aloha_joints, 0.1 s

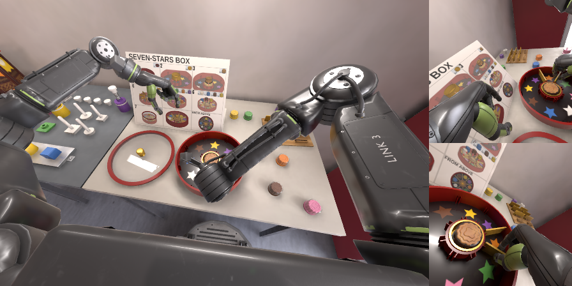R joints 98 0 -114 127 64 -107 157, 329 -23 35, 11 -6 -99, 87 -47 12, 0, tips 15 40 125, 16 54 125, 7 45 64, -11 43 57, -22 42 52. L joints 83 57 -73 87 117 -72 -18, 495 225 159, -26 -23 -94, -63 78 -1, 33, tips 15 -14 124, 15 -80 125, 6 -43 74, -10 -40 66, -22 -39 60. Torso joints 365. Base. Camera 96 11 505, 59 6 -80, 11 -99 0
[1.447, 1.001, -1.279, 1.513, 2.034, -1.251, -0.320, 0.34, 0.015, -0.014, 0.124, 0.015, -0.080, 0.125, 0.006, -0.043, 0.074, -0.010, -0.040, 0.066, -0.022, -0.039, 0.060, 1.711, -0.006, -1.994, 2.224, 1.121, -1.864, 2.745, 0.00, 0.015, 0.040, 0.125, 0.016, 0.054, 0.125, 0.007, 0.045, 0.064, -0.011, 0.043, 0.057, -0.022, 0.042, 0.052, 0.365, 0.000, 0.000, 0.000]

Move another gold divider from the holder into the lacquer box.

[1.447, 1.001, -1.279, 1.513, 2.034, -1.251, -0.319, 0.35, 0.015, -0.013, 0.124, 0.015, -0.080, 0.125, 0.006, -0.043, 0.073, -0.010, -0.040, 0.065, -0.022, -0.039, 0.060, 1.713, -0.005, -1.991, 2.226, 1.123, -1.865, 2.744, 0.00, 0.015, 0.038, 0.125, 0.016, 0.056, 0.125, 0.007, 0.045, 0.063, -0.011, 0.043, 0.056, -0.022, 0.042, 0.052, 0.365, 0.000, 0.000, 0.000]
